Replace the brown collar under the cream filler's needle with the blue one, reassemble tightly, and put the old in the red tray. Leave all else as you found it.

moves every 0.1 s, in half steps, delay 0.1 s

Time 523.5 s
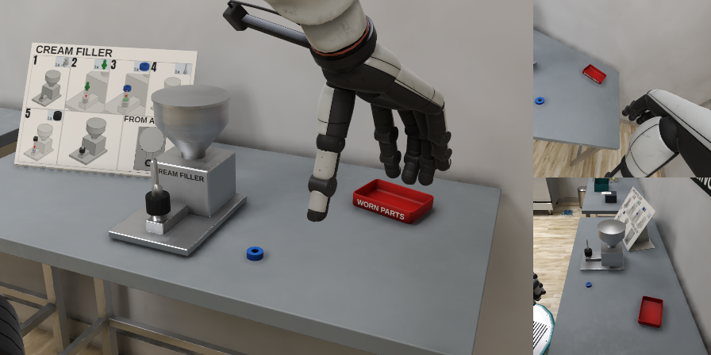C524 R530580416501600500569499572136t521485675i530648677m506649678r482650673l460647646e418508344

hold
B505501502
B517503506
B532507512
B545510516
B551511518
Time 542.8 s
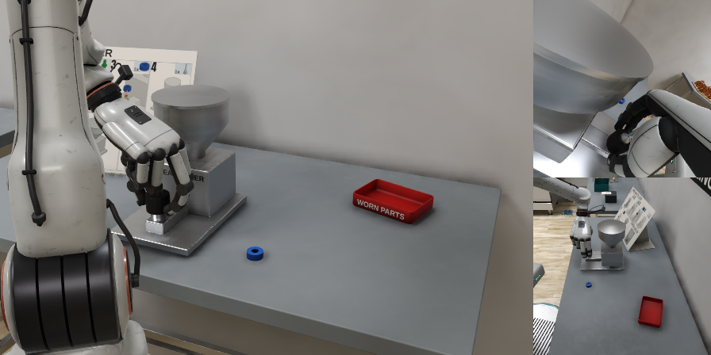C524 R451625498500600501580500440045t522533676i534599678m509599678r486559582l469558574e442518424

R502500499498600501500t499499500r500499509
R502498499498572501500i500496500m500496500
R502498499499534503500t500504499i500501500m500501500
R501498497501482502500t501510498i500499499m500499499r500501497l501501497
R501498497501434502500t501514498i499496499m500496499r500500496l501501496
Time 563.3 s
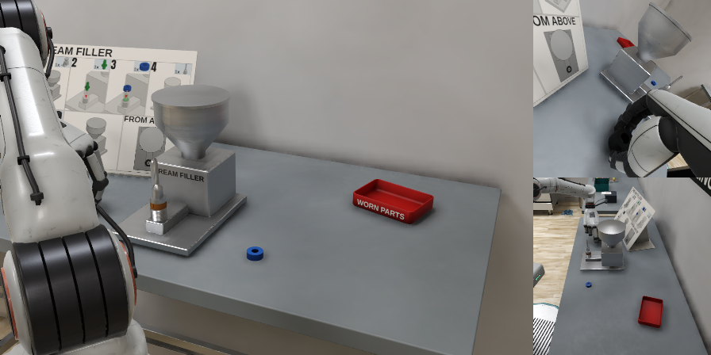C524 R403639528500600500597500478036t521537676i533595677m509596677r486561579l469559572e417542444

Rm500496499
R502498499
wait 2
R502500499
R502502499
R502506499
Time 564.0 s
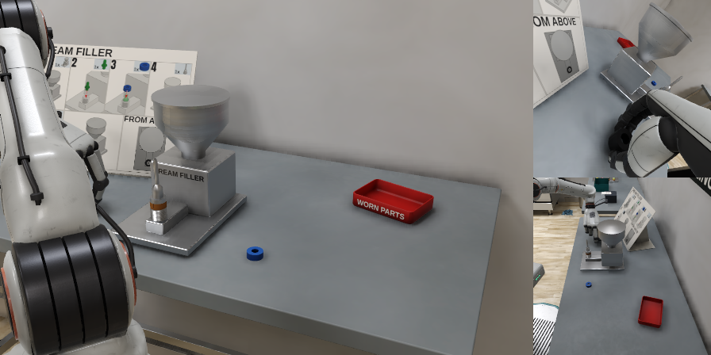C524 R404639528500600500597500478037t522537676i533595677m509596677r485561579l469559572e417542444

R502508496
R502508496
R501498497t500509498i500496499
Rm500495498
Ri500495499
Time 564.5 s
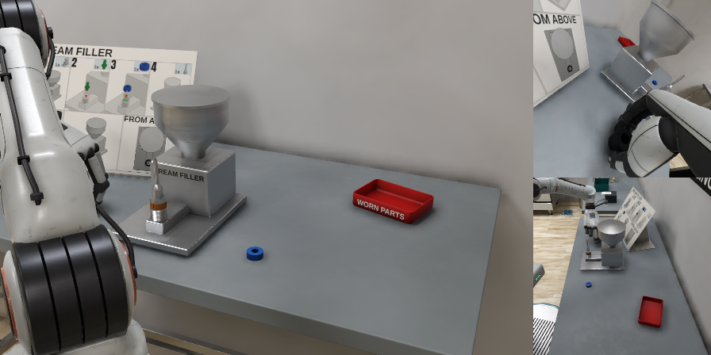C524 R404640528499600500597501478036t521537676i534594677m509596677r485561579l469559572e417542444

hold
R502498499
hold
Rt500508498i499497499m500496499
hold
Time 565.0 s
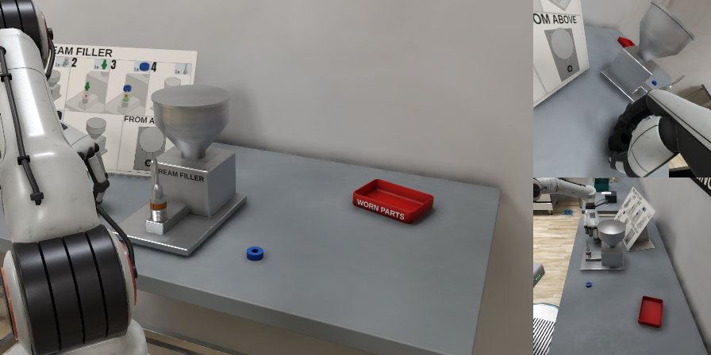C524 R404640528500600500597500478036t521537676i534594677m509595677r485561579l469559572e417542444

Rt500505499i500498500m500497500
R501496497t500501500i500499500m500499500
Rt500499500i501500500m500500499
Rt500499500i500501500m500501499
Rt500498500i500502500m500502500
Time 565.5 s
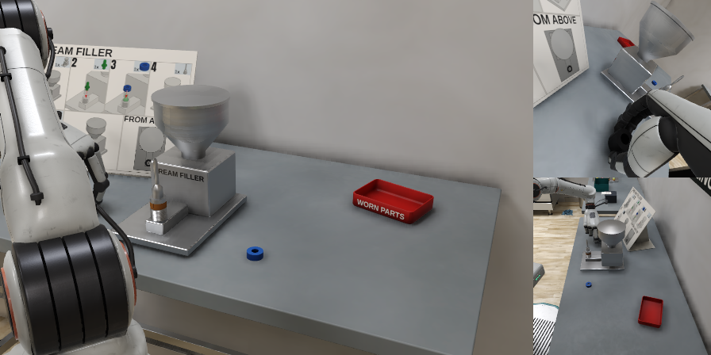C524 R404640528500600500597500478039t521535676i534595677m509596677r485561579l469559572e417542444

Rt500498500i500503500m500503500
hold
Rt500498500i500502500r500499502l500499502
Ri500502500m500501501r500497509l501497508
Rt501499500m500501501r501498506l500498506
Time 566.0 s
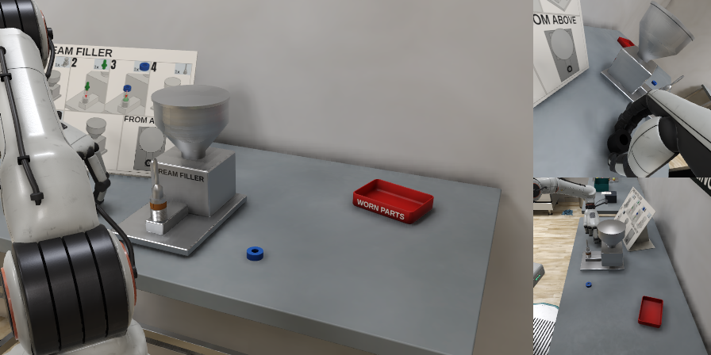C524 R404640528500600500597500478045t521533676i534599677m509600677r486559582l469558575e417542444

Ri500502500r501496506l501498508
Rr500497505l501499506
Rl502499504
Rr500500503l501500502
Rr500501502
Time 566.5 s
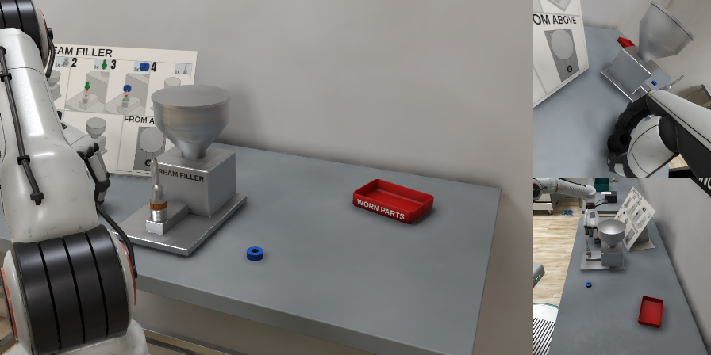C524 R404640528500600500597500478046t521533676i534600677m509600678r486556592l470556584e417542444

R501500497r500501502l500500501
Rr500501502
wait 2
R501478497
R501454497
R506428494
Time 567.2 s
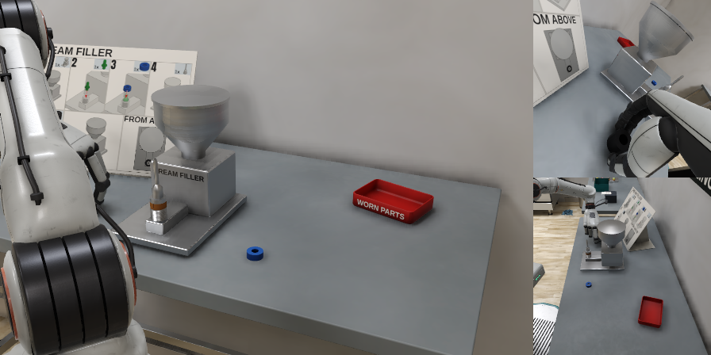C524 R404635528500600500597500478046t521533676i534600677m509600678r486557593l470555585e417540443

R514414489
R536408478
R554420466t500502500i500499500m500497500
R568432457t500508500i500493500m500492500
R573440451t500511500i500490500m500490500
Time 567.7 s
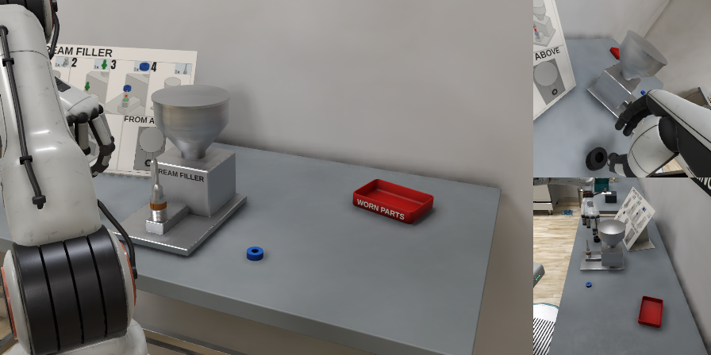C524 R412615523499600501598501478044t522534676i534600677m509599678r486557593l470555585e426527432

R578448448t500504500i500491500m500495500
R580452447t500503500i499496500m500496500
R582456446t499500500i499501500m500499500
R584458445t500505499i499500500m500497499r500501498l501500498
R584462445t500502500i500499500m500499500r500500501l501500500
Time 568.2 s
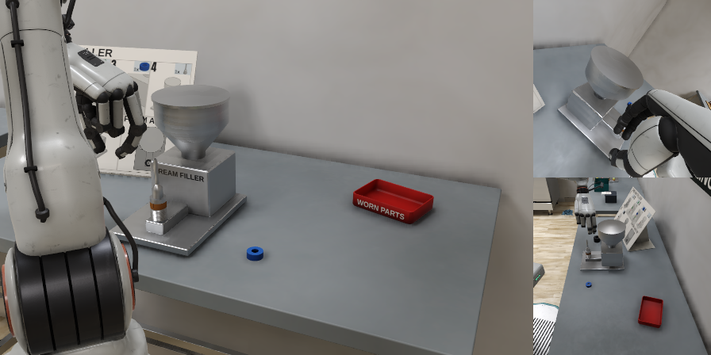C524 R433602509499600501598502478028t521542676i533591678m509590678r486557593l470555585e438514415

R581470449t500502500i500499500m500499500r499500500
R568488457t500500501m500501501r500500501l500500501
R550508466t500501500m500499500
R528542480t500505499i500498500m500497499r500500498l500500498
R509570492t500499500i500499501m501500500r500500501l501500500
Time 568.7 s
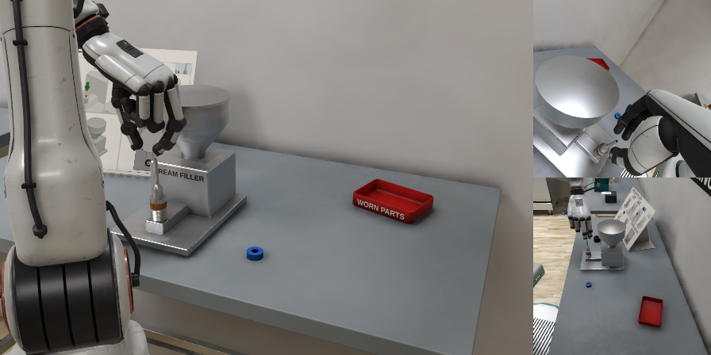C524 R451599498499600501598501478024t521545677i533590678m509589678r486557593l470555585e444510404

R502582496t500498500m500501500r500500501l500500501
R501574497l500500501
R501554497500500500500
R502532499
R502514496
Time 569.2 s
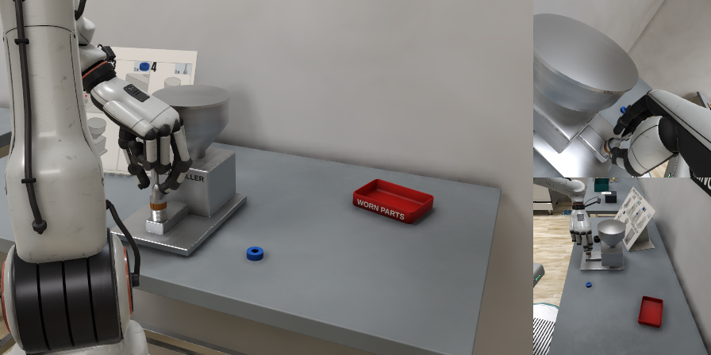C524 R451617498500600500597500478024t521544676i533589679m509589678r486557594l470555585e443511410

hold
hold
Rt500502500i500496499m500498500
Rt500504500i500493499m500495500
hold
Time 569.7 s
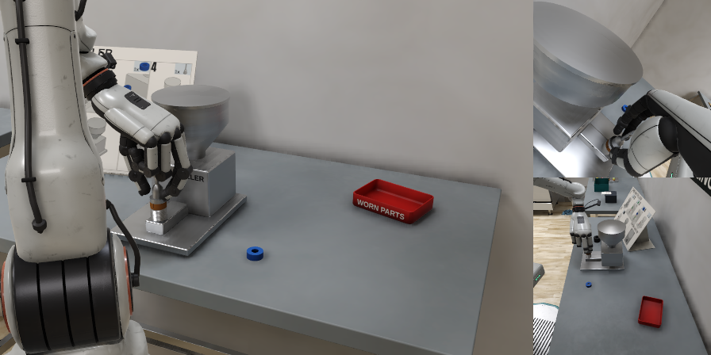C524 R451618498500600500597500478022t521545676i533587678m509588678r486557594l470555585e443511410

Rt500504500i500496500m500495500
Rt500503500i500496500m500495500
Rt500499500i500501500m500495500
Rm500495500
Rt500504499i500498499m500500499r500500499
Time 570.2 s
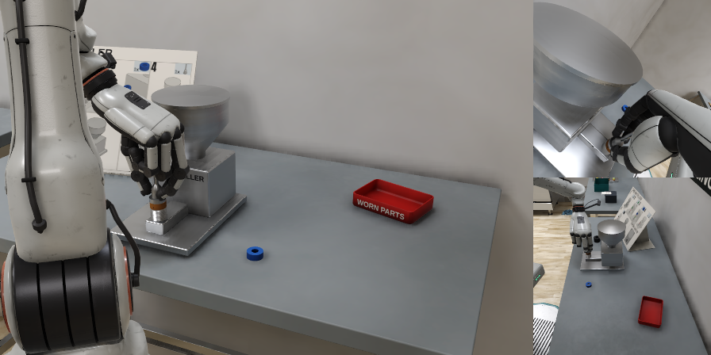C524 R451618498500600500597500478014t521547677i533583678m509580678r486557594l470555585e443511410

Rt501508498i500495499m500499498r500500496l501501497
R500498500t500505499i500496500m500500499l501501496
Rt500504499m500498499r500500496
Rt500505499i499497499r500500496l500500496
Rt501506499i499496498r500500496
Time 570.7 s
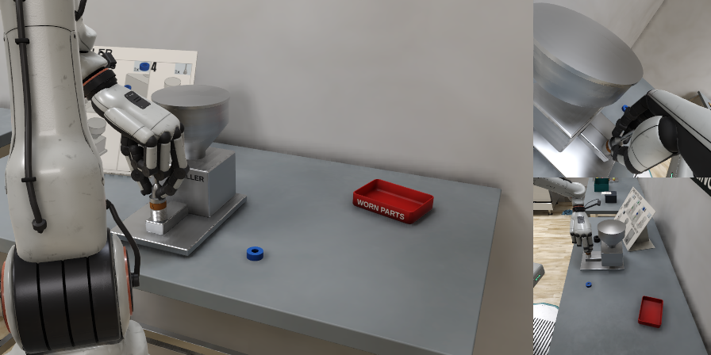C524 R451618498500600500597500478011t521548676i534582679m509580677r486557589l470556581e443512410

Rr500501496l501501497
Rr499501496l501501497
R501496497t501506498m500497499r499501496l501501497
R502480499r499501496l500501497
R499464498t501507498i499495499l500501497
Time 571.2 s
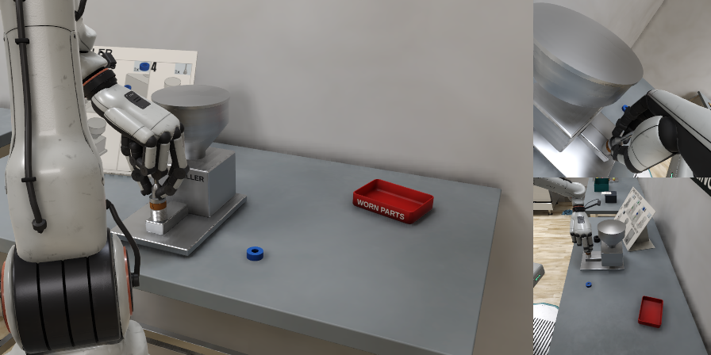C524 R451618498500600500597500478011t521549676i534582678m509580677r486558583l470558575e443511409

R484464505r500502498l500501498
R464478513r500502498l500501498
R439502524t501508498
R420522531i499495498r499502499
R414536533
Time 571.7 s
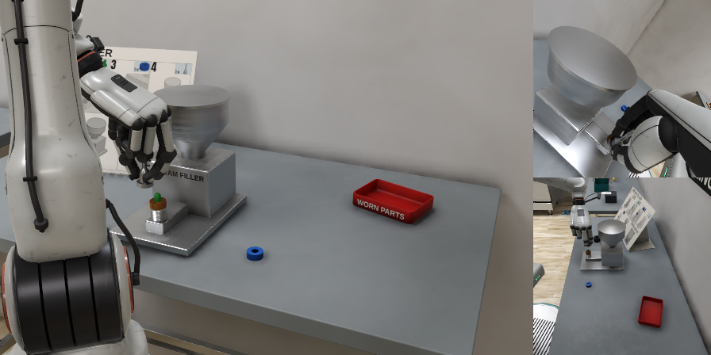C524 R441613502500600500597500478010t521549676i534582678m509580677r486560580l469559572e438514415

R416544532
R421554529
R432562527
R456568516
R483566506
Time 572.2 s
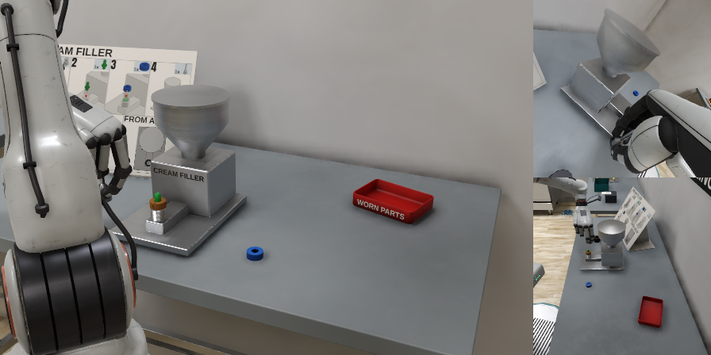C524 R420627511501600499597499477010t521549676i534581678m509580677r485561580l469560572e427524429

R497552499
R501532497t501506498m500498499
R501514497t500502500i500499500m500499500
R502502499t500499500i500501500m500501500
Rt500499500i500502500m500502500
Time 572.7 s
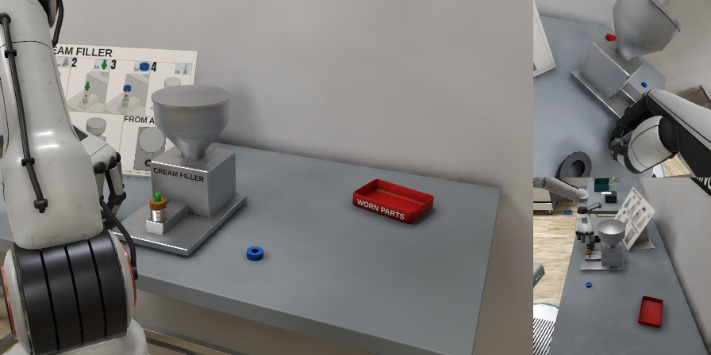C524 R419638511500600500597500478012t521548676i534582678m509580678r485561580l469560572e426526431

Rt500498500i500502500m500502500
Rt500498500i500502500m500503500
Rt500495500i500506500m500507500r500499502l500499502
Rt500497500r500500505
Rr500498505l501497507
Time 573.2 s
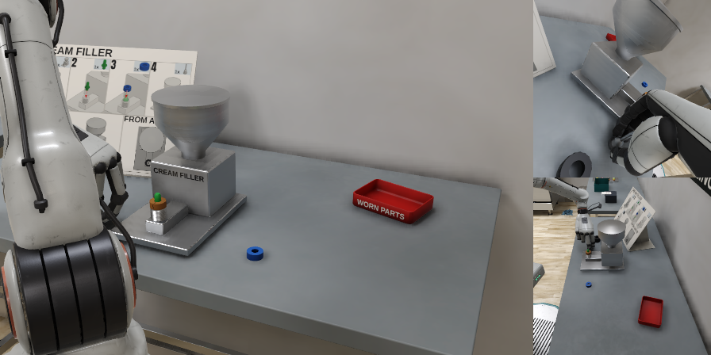C524 R419638511500600500597500478023t521543676i534588678m509588677r485560582l468559574e426526431

Rm500502500r501495506l501499504
Ri499500500r500497506l501498507
Rr500498505l501499506
hold
Rr500500503
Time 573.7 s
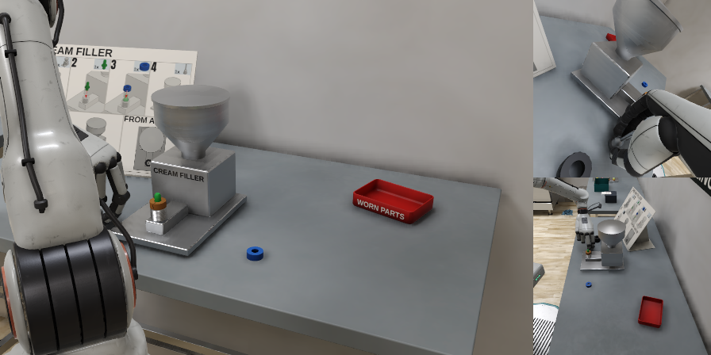C524 R419638511500600500597500478025t521543676i533589678m509590677r486556592l469556584e426526431

Rl501500501
R501496497t500497500i500503500m500503500r500501502
R502478499t500496500i500504500m500504500r500501502
R502456499
R500428500
R501410497
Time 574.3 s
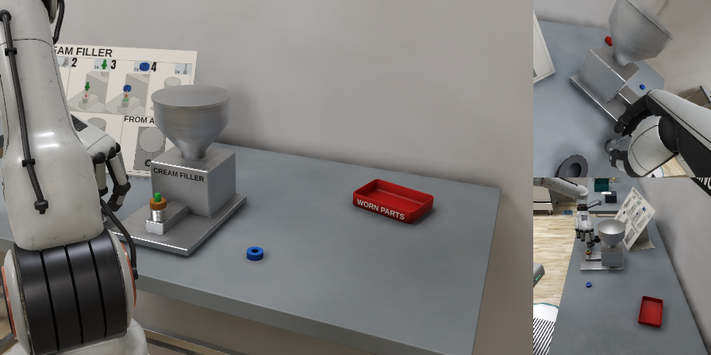C524 R419629511500600500597500478033t521539676i533593678m509593677r486557594l470556584e428523428

R510412494
R526432488
R554454478
R583468467
R596482461
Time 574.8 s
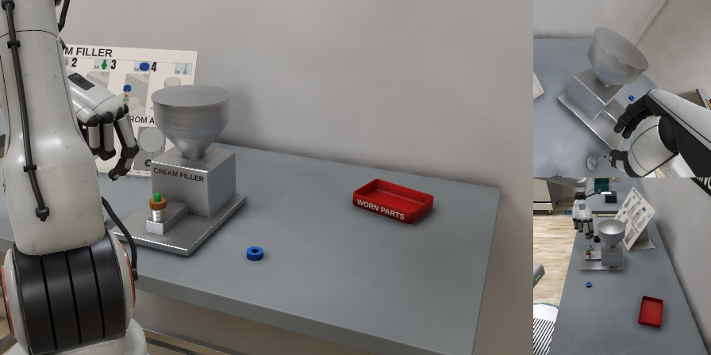C524 R430612507499600500598501478033t521539676i533593678m509594677r486557594l470556584e435516418

R599492459
R591504461
R574518467
R548540479
R520554490
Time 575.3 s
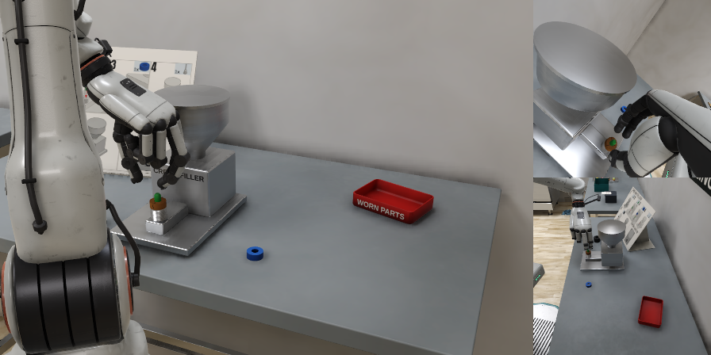C524 R451615498499600500598501478033t521539676i533593678m509594677r486557594l470556584e443511408

R505552497
R501534497
R501516497
R501504497
hold
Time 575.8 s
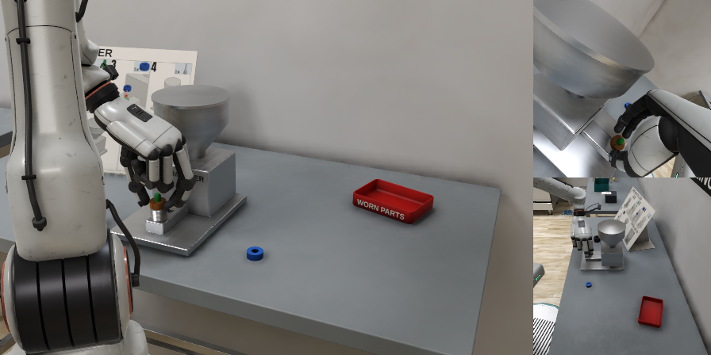C524 R451624498500600500597500478033t521539676i533593678m509594677r486557594l470556584e442512412

Rt501504500i500497500m500498500
Rt501509500i500492500m500492500
Rt501505500i500495500m500496500
Rt500504499i500499499m500500499r500500498l500500499
Rt501506498i500499499m500501499r500500496l500500496
Rr500500496l501501496
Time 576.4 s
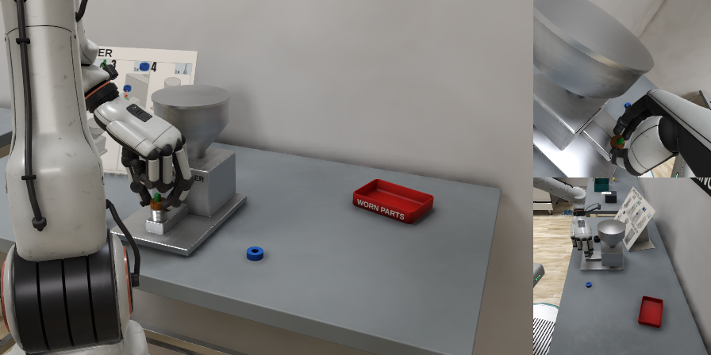C524 R451624498500600500597500478024t521544676i534589678m509590677r486557592l470556583e442512412

Rt501507498i500497499m500498500r500500496l501501496
Rr500500496l501501497
Rr500500496l501501497
Rr500501496l500501497
Rr500501496l500501497
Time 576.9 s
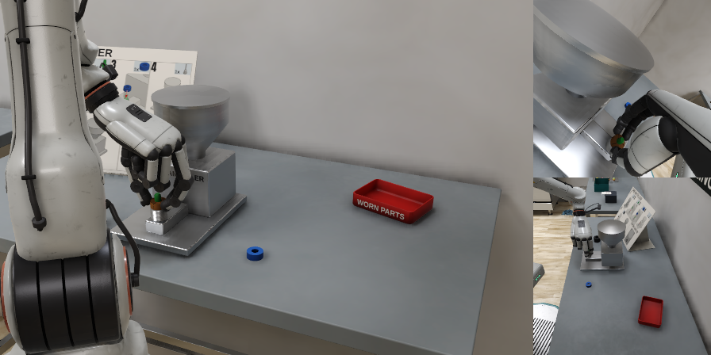C524 R451624498500600500597500478022t521545676i534588677m509588677r486557586l470558577e442512412

R503494498r500501496l500501497
R503478498r499501496l500501497
R503460498i499498500l500501497
R508452497500496500500r499502498
R518454498500490500500i499497499
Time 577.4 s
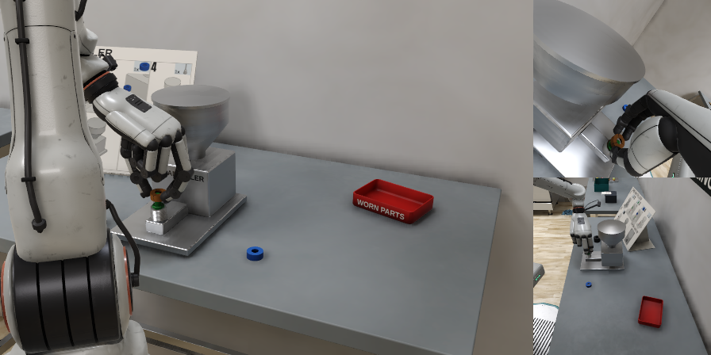C524 R452617498500600500598500479022t522546676i534589678m509589677r486559580l469559572e443511408

R532472499500482500500i499496499r500502499
R548494498500472500500m500498500r500502499
R557512497500466500500t500505499
R560518498500464500500
R562522497502464499500
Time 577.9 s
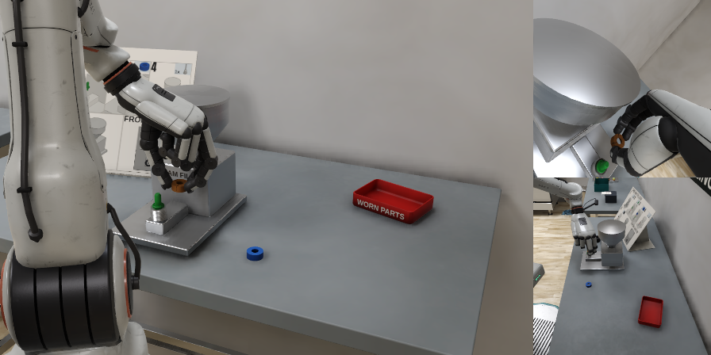C524 R464616498499600499600501505022t521546676i533589678m509588677r486561579l469559572e448508399

R562522497502464499500
R561524495502466499500
R562526497502466499500
R562528497502464499500
R559530496502464499500
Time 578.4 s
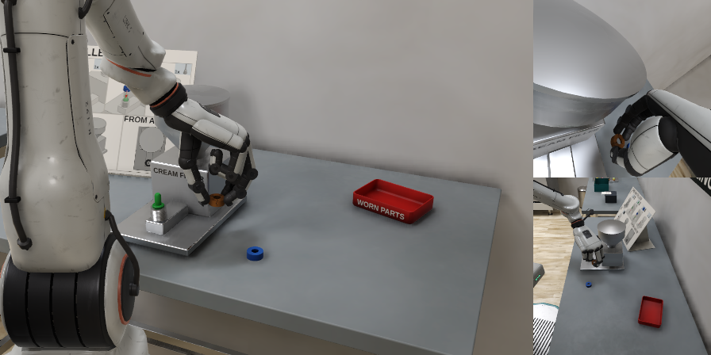C524 R481623498499600499592501538022t521546676i533589678m509588677r486561579l469559572e451507392

R559536496503466498500
R554538496503470498500
R540548496502476499500
R524552497502486499500
R510544496
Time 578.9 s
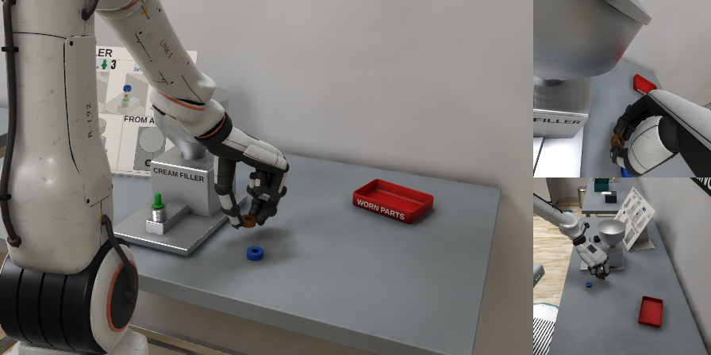C524 R493635497500600499580501560022t521546676i533589678m509588677r486561579l469559572e453508394

R503532498t501504499i500497499m500498499
R499516498503500501500t500501500i500499500m500499500
Rt500499500i500501500m500501500
Rt500499500i500502500m500502500
Rt500498500i500502500m500503500
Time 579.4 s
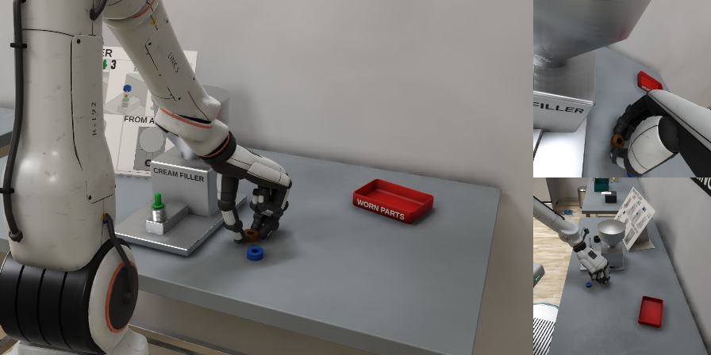C524 R494640497499600500580501560024t521544676i534590678m509589677r486561579l469559572e454508397

Rt500498500i500503500m500503500
Rt500497500m500503500r500499502l500499502
hold
Rt500498500r500497508l501497507
Rm500501500r500498506l501498505
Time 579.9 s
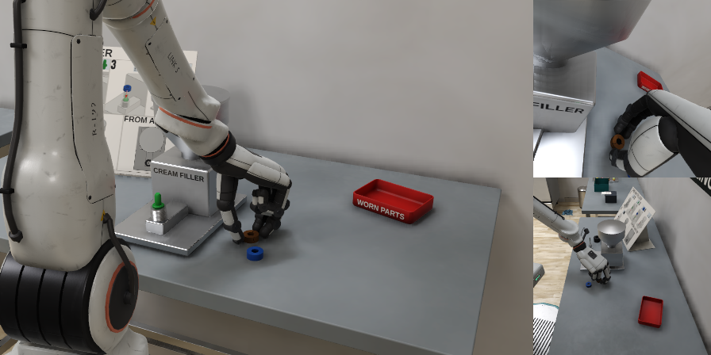C524 R494640497500600500580500560031t521541676i534593678m509593677r486559583l469558575e454508397

Rt500499500r500496506l502497505
Rr500498505l501499506
hold
R501496497r500501505l500501504
R502478499r500501502
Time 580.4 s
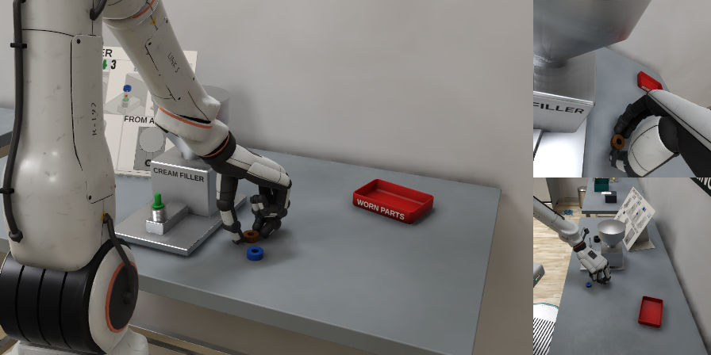C524 R494639497500600500580500560032t521540676i534593678m509594677r486556592l470555584e454508397

R502460496499502498500r500501502
R503454486500512500500
R505460471500524500500
R509474461500532500500
R509490459500536500500
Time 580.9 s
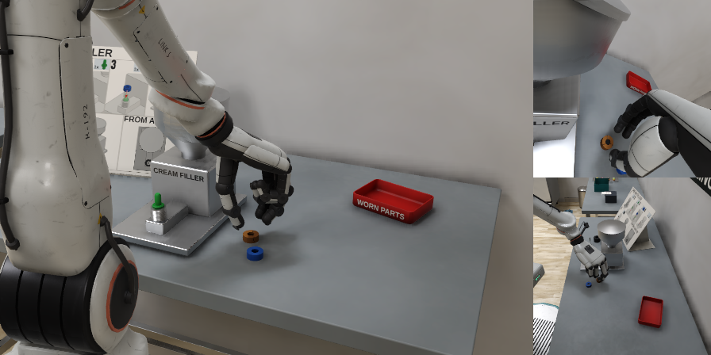C524 R495629491500600501590500544032t521540676i534593678m509594677r486557594l470556585e452507388

R509500459497538499500
R509506459497538499500
R508512464498532501500
R509520469498528501500
R506524480499518498500
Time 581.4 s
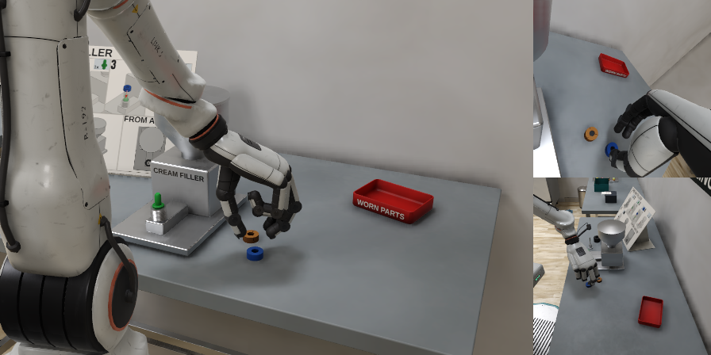C524 R497632482499600500599501517032t521540676i534593678m509594677r486557594l470556585e452507389

R503522489499508498500
R500514493
hold
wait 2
R500498500
R499500506
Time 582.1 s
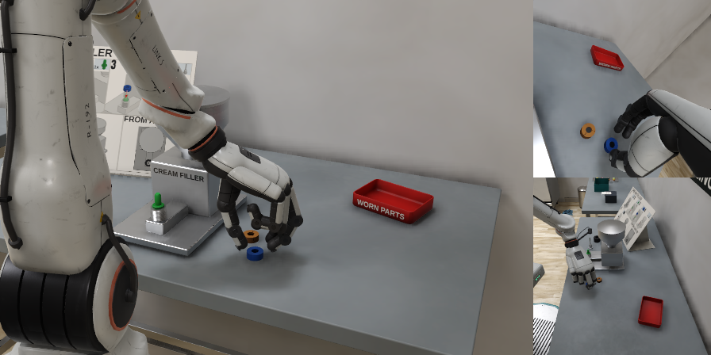C524 R497635481500600500599500513032t521540676i534593678m509594677r486557594l470556585e452507392

R499502506
R498506501
R499508498
R501510497
R502510499
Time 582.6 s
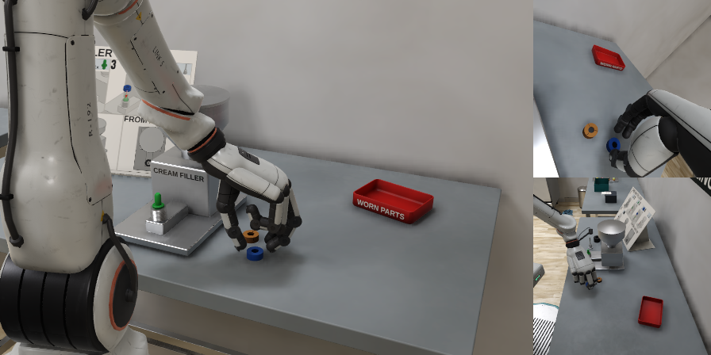C524 R497637482500600500599500513032t521540676i534593678m509594677r486557594l470556585e452507394

R502510499
R499510498
R499510498
R502510499
R502510499
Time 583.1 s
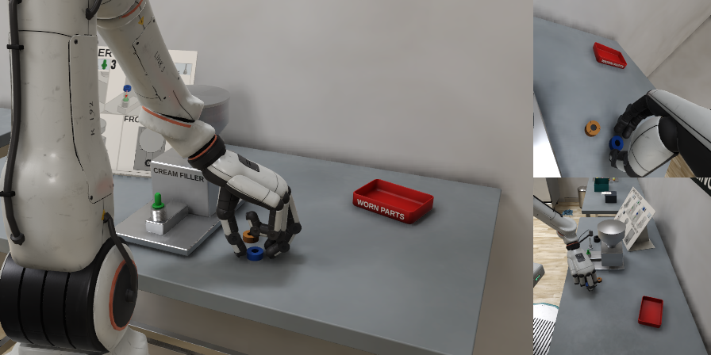C524 R497640482500600500599500513032t521540676i534593678m509594677r486557594l470556585e453508396

R501498497
Rt501504500i500498500m500499500r500500498l500500498
Rt501505499m500498499r500500496l501500496
Rt501505499i500497499r500500496
Rm500498500r500500496l501501496
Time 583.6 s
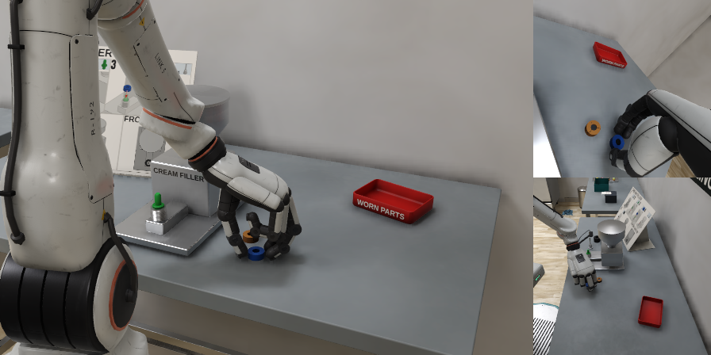C524 R497640482500600500599500513027t521544676i533591678m509592677r486557591l470556582e453508396

Rr500500496l501501496
Rt500499500r500500496
Rr500501497l500501497
Rt500499501i500500501r499502498l500501499
R501496497
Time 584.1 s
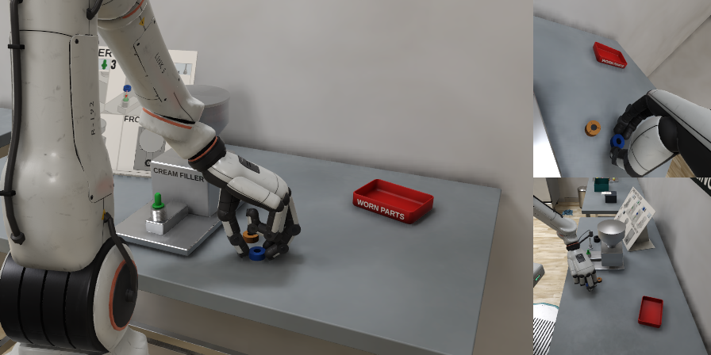C524 R497640482500600500599500513025t521544675i533590677m509591677r486557585l470557577e453508396

R501490497t500497501i500502501m500500501r500499508l500498508
R500482500t500503501i500496500m500496501r500499509
R500478500i500495500
Rt500505500i500494500m500495500
Rt500505500i500495500m500494500
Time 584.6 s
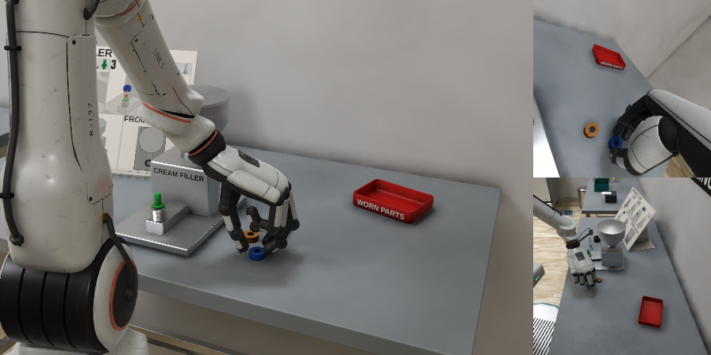C524 R497636482500600500599500513020t521546677i534586678m509587678r486557593l469556584e452507393

Rt500503499i500499499m500498499
R502498499t500507498i500497499m500497498r500500496l501500497
Rt500494500i500507500m500507500r500500501l501500500
Rt500489501i500510501m500510501r500500501
Rl500500502
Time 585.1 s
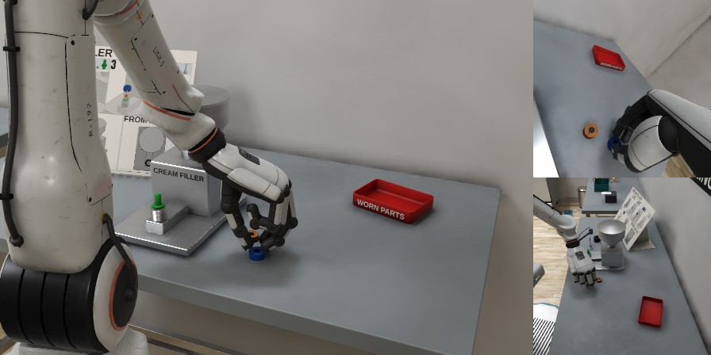C524 R497636482500600500599500513017t521548676i534587678m509587677r486557593l470556584e452507393

hold
hold
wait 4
R503500498
R506504498
R504508500
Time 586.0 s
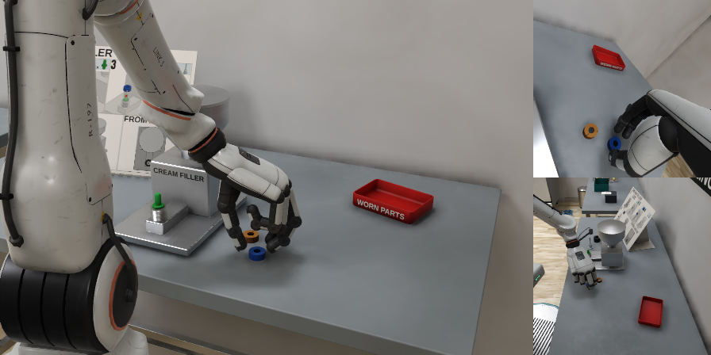C524 R497636482500600500599500513032t521540677i534593678m509593678r486557594l470556585e452507394

R502508499
R501508497
R501510497
R501510497
R502508499
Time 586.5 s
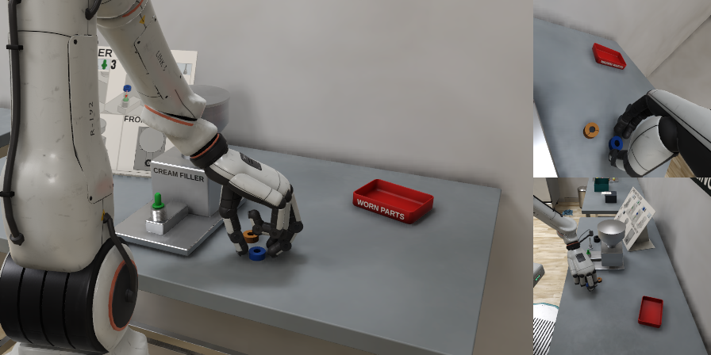C524 R498639482500600500599500513032t521540677i534593678m509593678r486557594l470556585e453508396

R502508499
R501498497
hold
hold
R500500500
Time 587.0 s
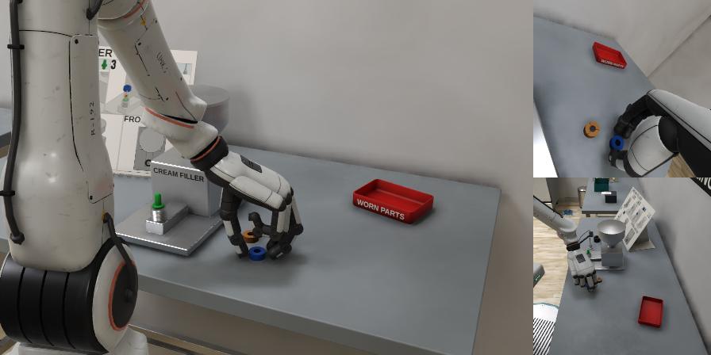C524 R498640482500600500599500513032t521540677i533593678m509593678r486557594l470556585e453508396

hold
hold
hold
Rt500505500i500496500m500497500
Rt500507500i500491500m500491500
Ri500494500m500493500
